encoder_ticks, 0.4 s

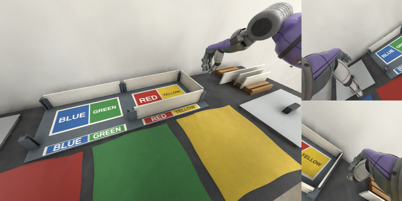R joints 135 82 -85 101 79 -63 20, 563 -419 107, 9 -1 -100, 100 1 9, 13, tips 15 33 125, 21 61 125, 4 60 125, -12 61 122. L joints 126 78 -46 112 86 -98 30, 470 361 228, 0 0 -100, -100 0 0, 96, tips 15 12 123, 21 -106 124, 4 -106 125, -12 -107 122. Torso joints 247. Base. Head -20 41. Camera 211 -29 336, 71 -26 -66, -34 -94 0
3587,2986,1081,3196,2951,1335,2280,13,15,33,125,21,61,125,4,60,125,-12,61,122,3478,2940,1527,3321,3023,927,2392,96,15,12,123,21,-106,124,4,-106,125,-12,-107,122,247,0,0,2048,1820,2518

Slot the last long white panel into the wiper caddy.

3586,2986,1080,3195,2952,1336,2279,13,15,32,125,21,60,126,4,60,125,-12,61,122,3479,2940,1527,3321,3023,926,2393,96,15,12,123,21,-106,124,4,-106,125,-12,-107,122,247,0,-59,2048,1820,2518
